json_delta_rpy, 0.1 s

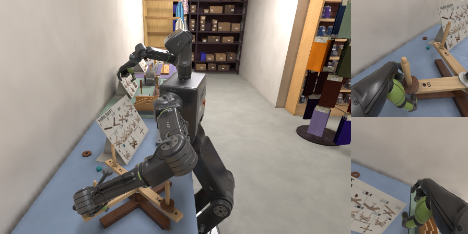R 461 -263 375, 1 1 -100, 100 0 1, 39, tips 15 10 115, 15 84 115, 6 43 74, -10 41 66, -21 39 60. L 225 473 119, -14 -47 -87, -96 26 1, 38, tips 15 -11 115, 15 -83 115, 7 -45 63, -10 -43 56, -22 -42 51. Base. Camera -213 1007 772, 24 -88 -42, -96 -27 1

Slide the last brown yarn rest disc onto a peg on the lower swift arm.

{"right": {"grip": 0.41}, "left": {"position": {"x": 0.1, "y": 0.1, "z": 11.9}, "grip": 0.40, "ring": {"ring_x": 0.0, "ring_y": 2.2, "ring_z": 3.2}, "little": {"little_x": 0.9, "little_y": 2.2, "little_z": 2.2}}}
